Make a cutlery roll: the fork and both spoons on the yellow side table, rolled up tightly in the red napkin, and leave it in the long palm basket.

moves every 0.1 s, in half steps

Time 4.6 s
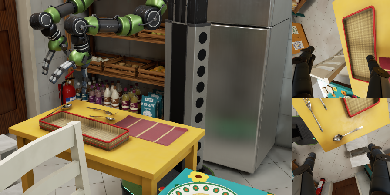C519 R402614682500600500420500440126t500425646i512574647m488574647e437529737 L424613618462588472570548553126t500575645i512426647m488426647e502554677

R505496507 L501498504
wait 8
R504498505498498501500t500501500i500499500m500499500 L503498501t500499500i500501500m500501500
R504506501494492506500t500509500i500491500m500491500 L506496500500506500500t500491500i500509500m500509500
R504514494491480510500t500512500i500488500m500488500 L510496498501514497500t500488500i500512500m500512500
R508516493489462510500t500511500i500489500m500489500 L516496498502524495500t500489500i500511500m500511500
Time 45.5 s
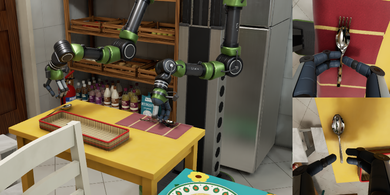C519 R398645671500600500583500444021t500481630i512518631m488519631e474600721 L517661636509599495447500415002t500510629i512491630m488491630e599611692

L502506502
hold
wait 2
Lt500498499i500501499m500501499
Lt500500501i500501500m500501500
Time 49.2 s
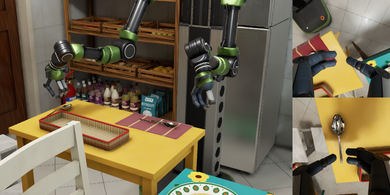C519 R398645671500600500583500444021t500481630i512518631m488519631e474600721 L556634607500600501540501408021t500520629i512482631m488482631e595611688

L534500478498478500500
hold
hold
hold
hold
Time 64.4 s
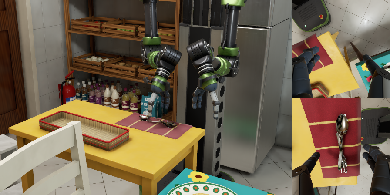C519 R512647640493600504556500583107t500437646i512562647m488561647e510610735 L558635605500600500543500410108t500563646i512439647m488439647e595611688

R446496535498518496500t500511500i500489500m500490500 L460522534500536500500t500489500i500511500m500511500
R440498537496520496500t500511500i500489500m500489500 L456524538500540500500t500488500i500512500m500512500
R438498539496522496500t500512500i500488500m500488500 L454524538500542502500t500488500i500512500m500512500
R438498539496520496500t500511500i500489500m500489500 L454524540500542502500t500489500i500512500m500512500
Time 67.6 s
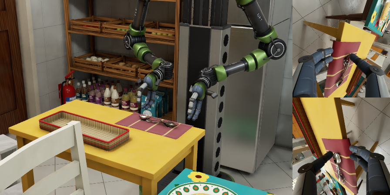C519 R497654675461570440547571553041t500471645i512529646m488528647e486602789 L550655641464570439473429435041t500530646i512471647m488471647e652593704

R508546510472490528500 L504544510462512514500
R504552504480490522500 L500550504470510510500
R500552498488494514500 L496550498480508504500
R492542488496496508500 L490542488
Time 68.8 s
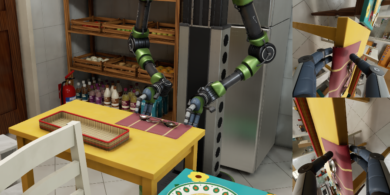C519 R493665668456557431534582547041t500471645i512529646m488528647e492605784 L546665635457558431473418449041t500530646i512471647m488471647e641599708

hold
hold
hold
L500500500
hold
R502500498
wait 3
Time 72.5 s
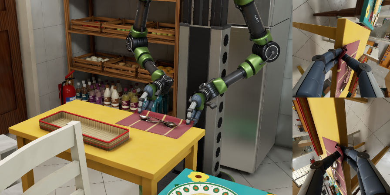C519 R495662671458560432535580549000t500493646i512505648m488506648e489604785 L547662637458560432471420447000t500506647i512494647m488493648e645597706

R488472482526500484500 L490472482526500486500
R484468478530500478500 L488470478534498482500
R482470474532500474500 L484470474538498484500
R482472470530502474500 L482474472538498484500
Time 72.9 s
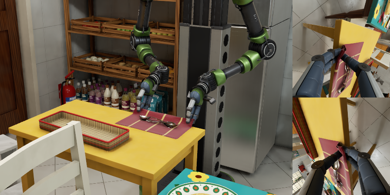C519 R494659669465574443543567560000t500495646i512507648m488512650e494603789 L547659636465574443465433435000t500504646i512493647m488488650e643596715

R484478472528502474500 L482474472536500486500m500514495
R484478470528502474500 L480476472536498488500
R484482472530504472500i500490496m500485494 L480476470536498488500i500508497
R484486476534504472500t500507497i500490496m500489496 L484484476540496484500t500492497i500509497m500511496
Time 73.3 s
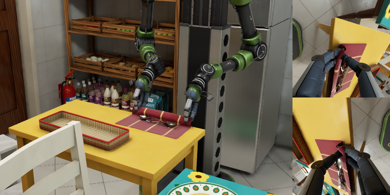C519 R491656665478588459554546570000t500495646i512506648m488507649e501605786 L544656631473588462461453420000t500505646i512493648m488493649e634599719

R486486480534504472500t500508496i500489495m500489495 L486486480542498482500t500491496
R488488480536504472500i500488495m500488495 L488488484542496482500t500490495i500510496m500512495
R488490480536506472500t500509496 L488492484542496482500t500489495
R488494480536506472500 L488494482542494480500
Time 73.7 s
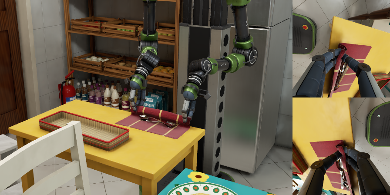C519 R489654662490596475561526575000t500494646i512506648m488506649e506609775 L542655629481596480460474412000t500505646i512494648m488493649e623605715

R488496480536506472500 L488494480542494480500
R488496482536508474500 L488496480542494480500
R488496482538508474500 L488496480540492478500
R488498482538508474500 L488498482540492478500
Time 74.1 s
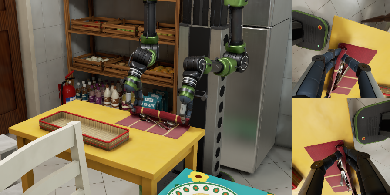C519 R487654659507600498567497575000t500494646i512506648m488506649e507611760 L540654626495600505462503407000t500505646i512494648m488493649e609610704

R488500482538510476500 L488498482540490476500
R488500482538510476500 L490500482540490478500
R490500484538510476500 L490502482538490476500
R490502484538508476500 L492502484538492476500
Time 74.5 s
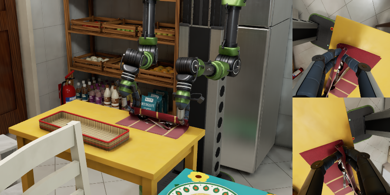C519 R486655657521596518568472568000t500494646i512506648m488506649e504611744 L539655624507596527469528409000t500505646i512494648m488493649e597611691

R490504484538508476500 L490504484538492476500
R490504486534508478500 L492502486536494480500
R492502490528506482500 L494502488530494484500
R494500494520504488500 L496500492520496488500
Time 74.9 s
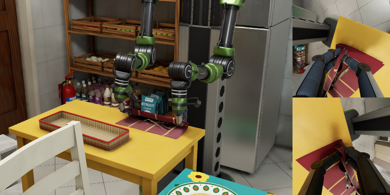C519 R485655654534588534566452558000t500494646i512506648m488506649e500608730 L537655622516588545477548415000t500505646i512494648m488493649e587610679

hold
hold
hold
hold
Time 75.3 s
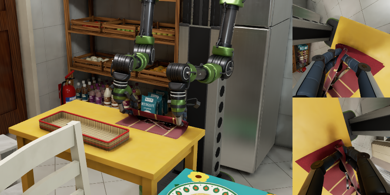C519 R485655654535586537565449556000t500494646i512506648m488506649e499607727 L537655621518586548478551417000t500505646i512494648m488493649e585609676

hold
R498500500498500502500t500508496i500489495m500489495 L500500498498500502500t500490495m500511495
R498500498496500504500t500501498i500497497m500497497 L500500498494500502500t500498497i500502497m500503496
R496500496492500506500t500488500i500511499m500511498 L498500496492500504500t500512499i500489499m500490498
R496498494490498508500t500480500i500519498m500519498 L496500494488500504500t500521499i500481499m500482498
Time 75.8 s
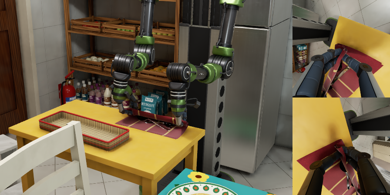C519 R484655654534587535566451557000t500492645i512507647m488507647e499608727 L537655621517587546478549416000t500507645i512493646m488492647e586610677

R494498492488498510500t500480500i500520499m500519499 L496498492486502506500t500521500i500481500m500481499
R494498492488498510500t500488500i500513500m500512500 L494498492484502506500t500512500i500488500m500488500
R494498490488500512500t500496500i500505500 L494498490484502506500i500495500
R494498490486500512500 L494500490482500506500
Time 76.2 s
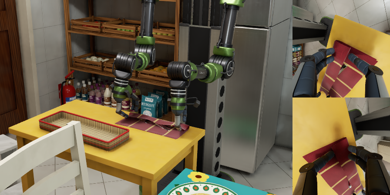C519 R483655652528591530568459561035t500473645i512525646m488525646e500608729 L536655619514591539476541412035t500526645i512475646m488475646e587610679

R490500486484502516500 L492500486480498508500
R488500484482502518500 L492498482476496508500
R484496482480508520500 L490496478472492508500
R484494480478514522500 L488494476470486508500
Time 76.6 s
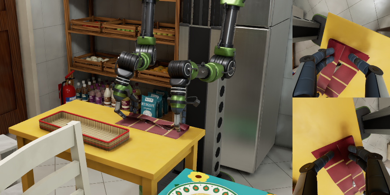C519 R481655649520596521572471563035t500473645i512525646m488525646e501609732 L534655616510596527476529407035t500526645i512474646m488474646e589611682

R484490480480524522500 L488492476472476508500
R486488480484532520500 L490488478476468506500
R488486482488540516500 L492484480480460504500
R490484482490544514500 L492482482482458502500
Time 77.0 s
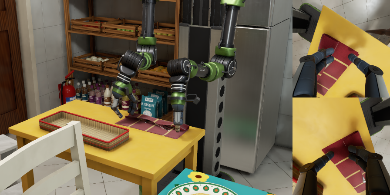C519 R478654646512599510582484555035t500473645i512525646m488525646e502609734 L533654612504599516487516402035t500526645i512474646m488474646e590611683

R490482484490544512500 L492482484484456502500
R490482486492544512500 L494482484486456500500
R492482488494544512500 L494482486486454500500
R494482488496544512500 L494484486486456498500
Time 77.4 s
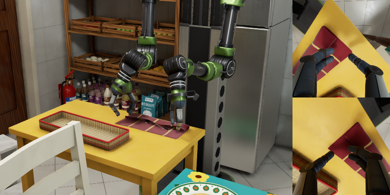C519 R476651643506600502595494530035t500473645i512525646m488525646e503609731 L531651608500600506515506401035t500526645i512474646m488474646e589611682

R494484488496538512500 L494486490488462498500
R494488490496530510500 L496488492490470498500
R496492496498518506500 L496490496494482500500
hold
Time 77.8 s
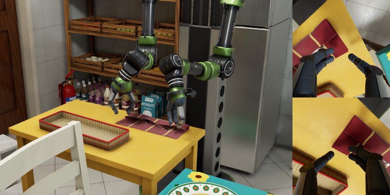C519 R475649641501600500599500513035t500473645i512525646m488525646e503608728 L530649607500600501532501405035t500526645i512474646m488474646e586610681

hold
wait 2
L502500500
R502502502500502500500 L502502502
R504510502 L498510504500498500500
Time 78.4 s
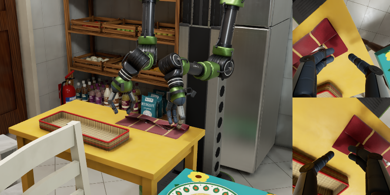C519 R475649641500600500599500511035t500473645i512525646m488525646e503608727 L530649606499600500534500406035t500526645i512474646m488474646e586610681

R504522502500504500500 L494522508500494500500
R506538500500506500500 L490536510500492500500
R506548500500508500500 L488546512500492500500
R506548500500508500500 L490548510500494500500
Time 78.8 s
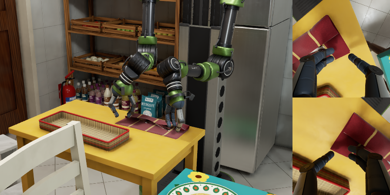C519 R476654641500600500600500508035t500473645i512525646m488525646e503608727 L529654607500600500537500407035t500526645i512474646m488474646e586610681

R504542502 L494542508500496500500
R502530502 L498532504
R502522502 L500522504
hold
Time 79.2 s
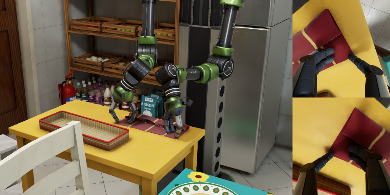C519 R476660641500600500600500505035t500474645i512525646m488525646e503608727 L528660608500600500539500408035t500526645i512474646m488474646e586610681

L500506502
hold
Ri500501501 Lt500500501
hold
Li500500501m500500501
Rt500504500i500496500m500496500 L500506502t500495500i500504500m500504500
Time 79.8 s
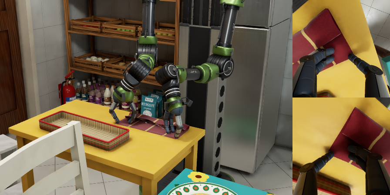C519 R476660641500600500600500505035t500473645i512525646m488525646e503608727 L528660608500600500539500408035t500526645i512475646m488475646e586610681

R502506502 L500506504
R504506502t500504500i500495500m500496500 L500506506t500495500i500505500m500505500
R506506504500500498500t500504500i500495500m500496500 L500506508t500495500m500505500
R506506504t500504500m500496500 L498506508502500502500t500495500i500504500
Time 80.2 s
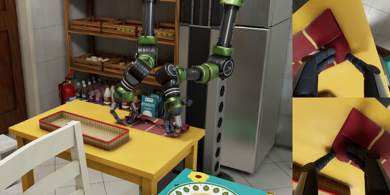C519 R477660640500600500600500505027t500477645i512521646m488522646e503608727 L528660609500600500539500408026t500521645i512478646m488478647e586610681

R508506504t500504500i500495500m500496500 L498506508t500495500i500505500m500505500
R508506504500500498500t500504500i500495500m500496500 L498506508t500496500m500505500
R508506504m500496500 L498506510502500502500t500496500i500504500m500505500
R508506504498500498500t500503501i500495500m500496500 L498506510t500496500i500505500m500505500
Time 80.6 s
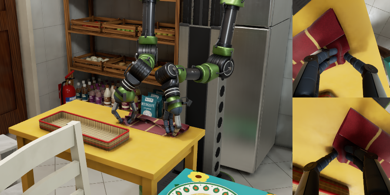C519 R478660641501600499600499505018t500482645i512517646m488517646e503608728 L527660610498600500539501408015t500515645i512483646m488483647e586610682

R508506504t500503501m500496500 L498506510m500505500
R510506504t500503501i500495500m500496500 L498506510502500502500t500497501i500504500m500505500
R510506504500500498500t500504500i500495500m500496500 L498506510t500497501i500504500m500505500
R510506504500500496500t500504500i500495500m500496500 Lt500497501i500504501m500505500
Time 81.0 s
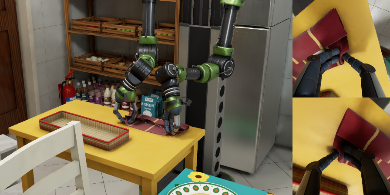C519 R479660641501600498600499505010t500486645i512513647m488513646e504608728 L527660611497600501539502408007t500511645i512487646m488487647e587610682

R508506504t500504500i500495500m500496500 L500506510t500496501i500504501m500505500
R506506504t500504500i500495500m500496500 Lt500496500i500504500m500505500
Rt500503501i500495500m500496500 L500508508502500500500t500496500i500505500m500506500
R504506502t500503501i500495500m500495500 Lt500495500i500505500m500506500
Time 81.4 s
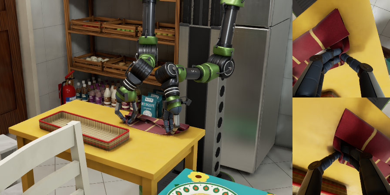C519 R480660641503600498600498505000t500491645i512508647m488509647e504608728 L526660612497600501539502408000t500507645i512492647m488493647e587610683

Rt500504501i500495500m500495500 Lt500501500i500505500m500506499
Rt500505500i500494500m500495500 Li500506500m500507499
Rt500500499i500493500m500494500 Li500504500m500502499
Rt500499499i500498499m500493499 Lt500492497i500505497m500506497
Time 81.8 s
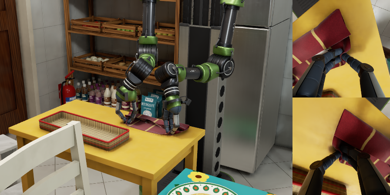C519 R480660641503600498600497505000t500491646i512506648m488506648e504608728 L526660612497600502539503408000t500509646i512494647m488495648e587610682

Rt500508497i500493497m500493497 Lt500486494i500508495m500510495
Rt500514495i500490495m500490495 Lt500483492i500512494m500513494
Rt500519492i500486493m500487493
Rm500487493
R500506506500500500500 L502506502500500500500
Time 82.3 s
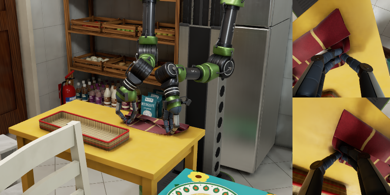C519 R480660641503600498600497505000t500493645i512505647m488506647e504608728 L526660612497600502539503408000t500507645i512494646m488494647e587610682

R502502508496500502500t500516492 L506500504498500502500
R504494514492500504500 L508492508494500506500
R508484520486500506500 L512482514488500510500
R510474526478500510500 L516472520480498514500
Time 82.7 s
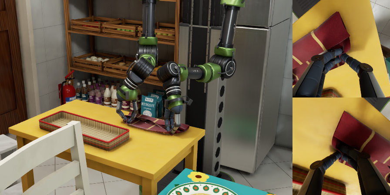C519 R481659642501600493600500505000t500493645i512505647m488506647e504609732 L527659613493600498539501408000t500507645i512494647m488495647e589611685

R512468528470502514500 L518468524474496520500
R512468530464506516500 L520468526468494524500
R512472530460508518500 L520474526466494528500
R512478528456508518500 L520478524462492530500
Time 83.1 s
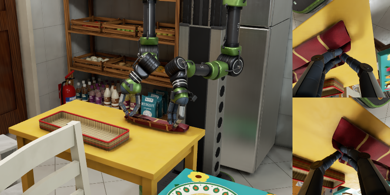C519 R482654646493597477600508502000t500493645i512505647m488506647e506611745 L529654616482597483542492410000t500507645i512494647m488495647e600611693

R512484528456508520500 L520484524462492530500
R514490530456508520500 L520488526460492530500
R514492532454508522500 L520492528460492530500
R514496534454508522500 L522496530460492532500
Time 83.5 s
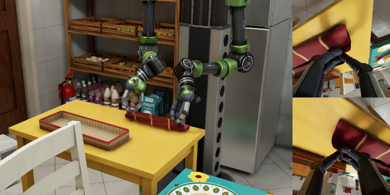C519 R485652650479585452598521493000t500494645i512505647m488506647e505611760 L533652620466585460549479415000t500506645i512494647m488494647e614609702

R516500534454508522500 L522500530460494532500
R516504536456508522500 L524504532462494530500
R518508538458506520500 L526508534462494526500m500514493
R518510538464504520500 L526508534466494524500
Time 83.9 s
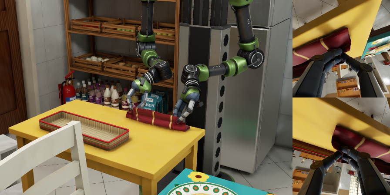C519 R487652655467568434594529484000t500494645i512505647m488507648e502610771 L536652625455568442556471422000t500506645i512494647m488494648e627606705

R516510538470502518500 L526510532470496520500
R514510536476502516500 L524510530476498516500
R512510530482502512500 L520510524480500510500
R508508524486500508500 L516508518486500508500
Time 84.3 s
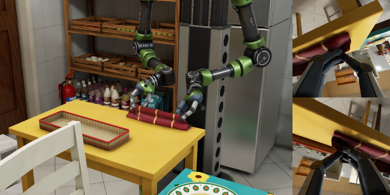C519 R490653659462556426592534479000t500494645i512505647m488507648e498608776 L539653629450556434559467427000t500506645i512494647m488493648e635603703

hold
hold
hold
hold
R496502506t500513493i500488494m500487494 L506500500500498498500t500487494i500510495m500513494
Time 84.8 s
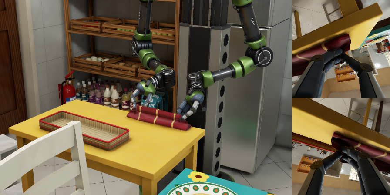C519 R491653660462552424591535479000t500494645i512505647m488507648e496608777 L539653630448552433559466427000t500506645i512494647m488493648e637602702

R496502508t500498498i500503498m500501498 L508500500t500502499i500497499m500499498
R494500512t500475501i500523500m500523500 L512498500t500525502i500476501m500477500
R492498516t500466501i500530500m500533499 L516498500t500538501i500466500m500467499
R492496518504502500500t500469501i500533500 L518496502500500498500m500470500
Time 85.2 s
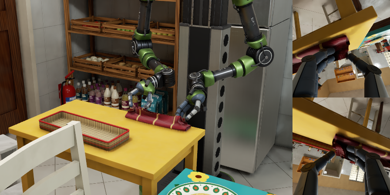C519 R490653662462552424591535478031t500475646i512522647m488524648e496608778 L541653630449553432560465428032t500525647i512476648m488476648e638602703

R494492520506500500500t500481500m500519499 L520492506502502494500t500519499i500481499m500481499
R496488526514494502500 L526488510504506488500
R498482530520490502500t500496500i500504500 L528482512508510480500
R498482530528484502500 L526482510512516474500
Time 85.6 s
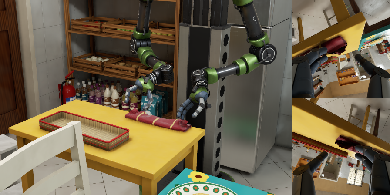C519 R489651666464558427591537484069t500457646i512543647m488543647e495606781 L545651631450558436554463425070t500544646i512457647m488458647e641600705

R498480520534478498500 L520480508518522470500
R494480508538472496500 L510482500520526468500
R492482496540470494500 L502482492522530468500
R490484486538468494500 L492482484522532468500
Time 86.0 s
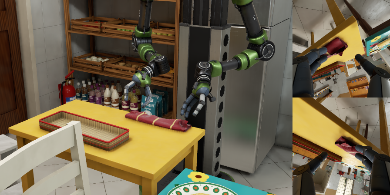C519 R489649668474572435593537503070t500456646i512543647m488543647e496605787 L547649632454572448539463415070t500544646i512457647m488457647e642598713

R490486480538468494500 L488484478522534468500
R488486476538466496500 L484484476522534468500
R488486474538466498500 L482486476520534466500
R488486472538464502500 L482486476516536466500
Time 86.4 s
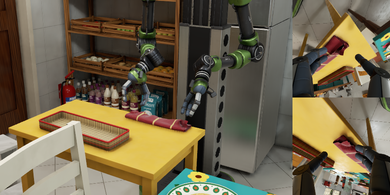C519 R487647665487585449591530527070t500456646i512543647m488543647e503606784 L545647629460585466516470406070t500544645i512457647m488457647e631601719

R490488474538464504500 L482488478514536464500
R490488474538464506500 L484490480512536464500
R490488474538464508500 L482490480510536462500
R492490474538464510500 L484490482508536462500
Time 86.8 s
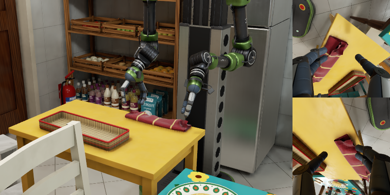C519 R486645660494595468582523553070t500456646i512543647m488543647e507609774 L542645625474595480489477403070t500544645i512457647m488457647e621606714

R492490476536466512500 L484490482506536462500
R494492480530470512500 L486492486504530468500
R494492486524476512500 L488492488502524474500
L494494494500516484500
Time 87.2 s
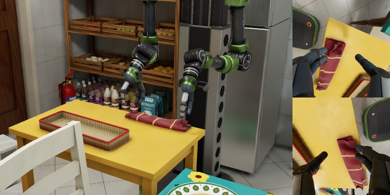C519 R484644657492598482571518568070t500456646i512543647m488543647e507611764 L540644623488598485471482406070t500544645i512457647m488457647e613609707

R500496498
L500498502
hold
hold
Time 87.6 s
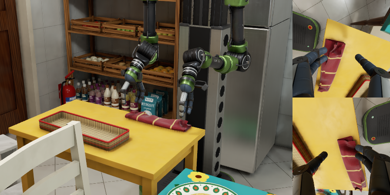C519 R484644657491598485569517570070t500456646i512543647m488543647e507611762 L540644622490598485466483407070t500544645i512457647m488457647e612609705

hold
R494500490498498502500 L494500490498500502500
R488500478494496504500 L488500478494502502500
R478500460490494508500 L476500458488504506500
R469502448486494510500 L467502444484506508500
